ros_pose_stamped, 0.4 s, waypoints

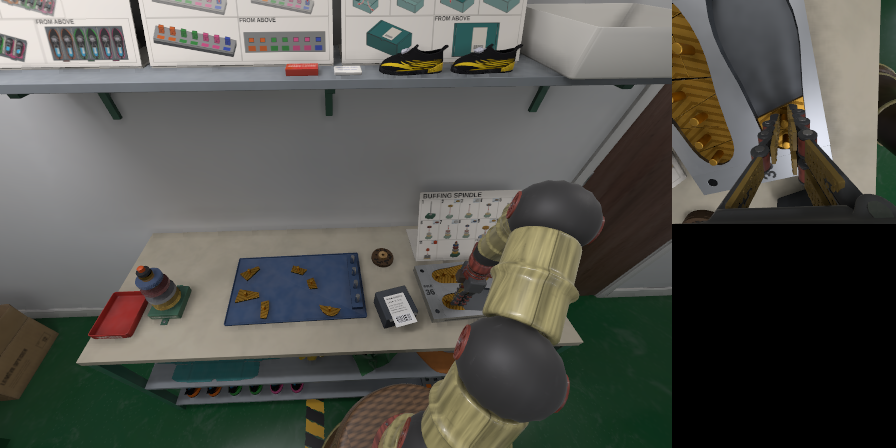R 388 -410 53, 0 0 -100, -91 42 0, 10. Base. Camera 54 162 950, 67 -21 -72, -30 -95 0
pose: {position: {x: 0.3884, y: -0.4101, z: 0.0526}, orientation: {x: -0.540, y: 0.842, z: 0.001, w: 0.001}}
gripper: {position: 0.0097}
base: {forward: 0.0000, left: 0.0000, turn_left: 0.000}

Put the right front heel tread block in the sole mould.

pose: {position: {x: 0.3887, y: -0.4098, z: 0.0518}, orientation: {x: -0.540, y: 0.842, z: 0.001, w: 0.001}}
gripper: {position: 0.0208}
base: {forward: 0.0002, left: 0.0001, turn_left: 0.000}
